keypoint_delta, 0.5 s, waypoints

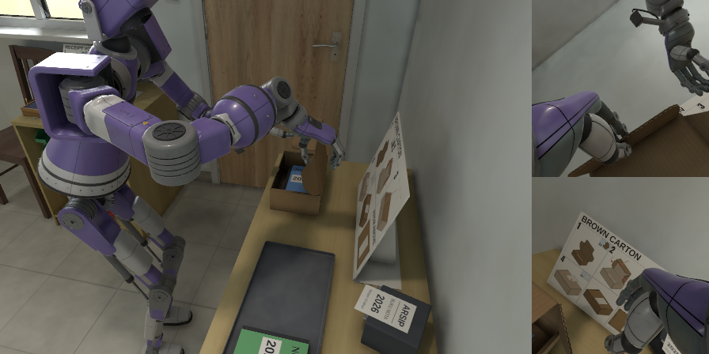R 138 519 819, 9 99 6, 99 -9 -10, 48, tips 15 15 124, 21 78 125, 4 78 125, -13 79 122. L 108 545 1026, 93 28 -22, -28 96 7, 3, tips 16 -35 124, 24 -54 126, 4 -54 125, -13 -53 122. Base. Camera 774, 0 57 82, 100 0 0

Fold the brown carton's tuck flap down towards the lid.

R500500499495501501504500500t500500500i500500500r500500500 L508432503451588510505517497t499522500i498473498m500476500r501475499 B500500500
